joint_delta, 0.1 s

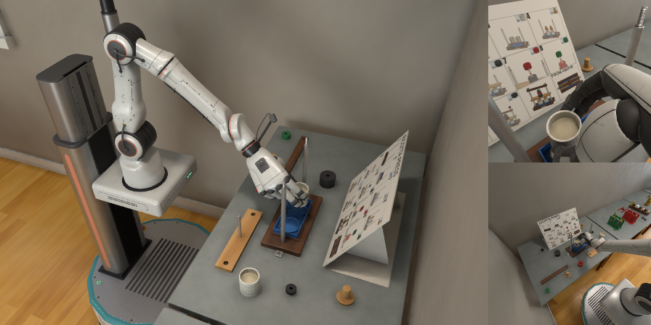R joints -6 1 132 90 -19 -15, 647 27 115, 49 34 -80, 58 -81 1, 51, tips 22 29 176, 34 102 178, 9 101 178, -14 61 80, -31 60 73. Torso joints 417. Base. Camera 914 -966 1055, -32 71 -62, 92 38 -4

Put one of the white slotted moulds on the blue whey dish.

R490508507502485520485t501515498i499491498m499494499r500500500l501500500 B500500500
